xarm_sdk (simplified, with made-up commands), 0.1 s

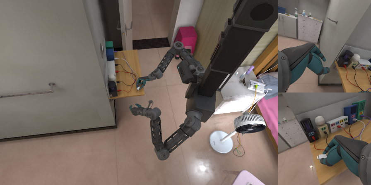R 538 -43 848, 23 71 -67, 95 -32 0, 6, tips 15 32 124, 16 62 126, 7 44 66, -10 42 59. L 511 224 1009, 41 -65 -64, -84 -54 1, 14, tips 16 -26 125, 15 -68 125, 6 -44 74, -10 -40 66. Base. Camera 329 854 2357, 11 -49 -87, -97 -25 1
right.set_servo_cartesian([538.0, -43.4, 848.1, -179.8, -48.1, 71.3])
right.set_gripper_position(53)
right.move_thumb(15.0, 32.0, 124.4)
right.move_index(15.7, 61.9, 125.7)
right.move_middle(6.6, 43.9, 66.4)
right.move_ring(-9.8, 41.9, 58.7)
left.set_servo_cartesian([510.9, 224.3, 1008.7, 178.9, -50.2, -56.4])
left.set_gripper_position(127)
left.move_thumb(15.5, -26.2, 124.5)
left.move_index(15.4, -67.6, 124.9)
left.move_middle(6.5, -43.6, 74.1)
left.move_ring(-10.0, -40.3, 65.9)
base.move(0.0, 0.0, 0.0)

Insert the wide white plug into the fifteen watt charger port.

right.set_servo_cartesian([554.2, -44.3, 855.1, -179.7, -48.0, 61.3])
right.set_gripper_position(0)
right.move_thumb(15.1, 37.5, 122.9)
right.move_index(16.0, 56.2, 124.0)
right.move_middle(6.5, 43.9, 66.8)
right.move_ring(-9.8, 41.1, 59.3)
left.set_servo_cartesian([511.0, 224.4, 1008.8, 178.9, -50.2, -56.5])
left.set_gripper_position(126)
left.move_thumb(15.5, -26.5, 124.5)
left.move_index(15.3, -67.4, 124.9)
left.move_middle(6.4, -43.7, 74.3)
left.move_ring(-10.0, -40.3, 65.7)
base.move(0.1, -0.2, 0.0)
